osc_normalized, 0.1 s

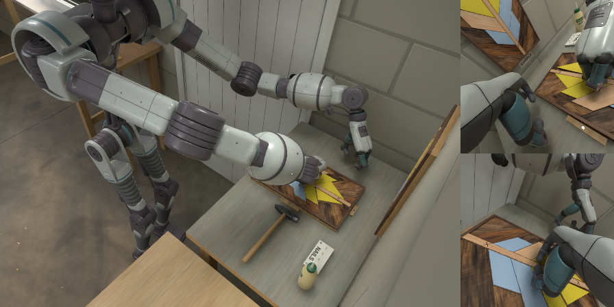R 715 162 885, -3 12 -99, 31 95 10, 2, tips 24 42 134, 27 73 136, 9 56 79. L 837 304 924, 0 0 -100, -74 67 0, 28, tips 24 -25 133, 25 -92 135, 9 -54 93. Base. Camera 804 -719 1897, -30 62 -73, 89 46 3

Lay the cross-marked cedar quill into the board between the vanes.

[0.000, 0.000, 0.000, 0.000, 0.000, 0.000, 0.88, 0.000, -0.015, 0.000, -0.004, 0.016, 0.000, 0.000, -0.003, 0.022, 0.000, 0.000, 0.000, 0.000, 0.000, 0.000, 0.53, 0.000, 0.000, 0.000, 0.000, 0.000, 0.000, 0.000, 0.000, 0.000, 0.000, 0.000, 0.000]
